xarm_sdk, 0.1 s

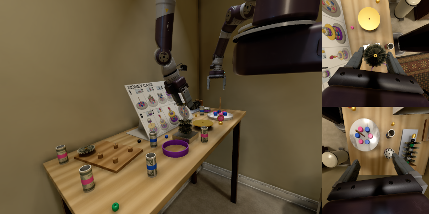R 405 -463 987, -3 24 -97, 99 16 1, 94. L 366 27 970, -15 -41 -90, -95 32 1, 65. Base. Camera 26 567 1097, 65 -73 -21, -76 -65 -7
right.set_servo_cartesian([405.2, -462.8, 986.6, 179.7, -13.9, 99.4])
right.set_gripper_position(850)
left.set_servo_cartesian([366.2, 27.0, 970.4, 179.5, -25.9, -108.5])
left.set_gripper_position(589)
base.move(0.0, 0.0, 0.0)

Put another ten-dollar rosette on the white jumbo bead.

right.set_servo_cartesian([405.1, -463.1, 986.5, 179.7, -13.9, 99.4])
left.set_servo_cartesian([366.5, 27.2, 965.6, 179.6, -25.8, -108.5])
left.set_gripper_position(561)
base.move(0.1, -0.1, 0.0)
